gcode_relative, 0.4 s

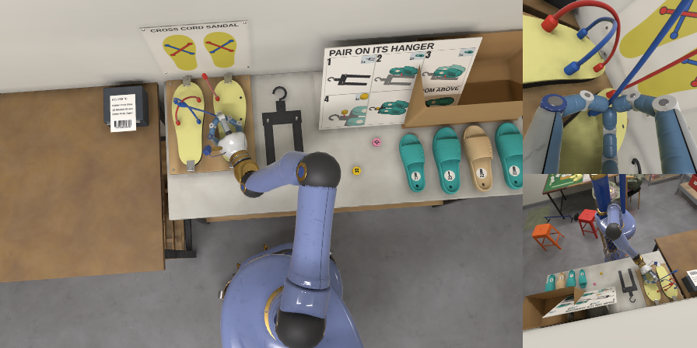R 667 -6 826, 97 8 -23, 17 -88 44, 4, tips 0 -11 133, 9 7 133, -7 4 131. Base. Camera 230 20 2160, 16 -6 -98, -37 -93 -1

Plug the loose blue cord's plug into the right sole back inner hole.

G91 G1 X-0.4 Y0.3 Z-8.8 A-2.7 B4.4 C0.6 S2.2
M100 (thumb) 0.0 -1.0 1.0
M100 (index) 2.0 0.3 1.7
M100 (middle) -1.1 0.4 1.2
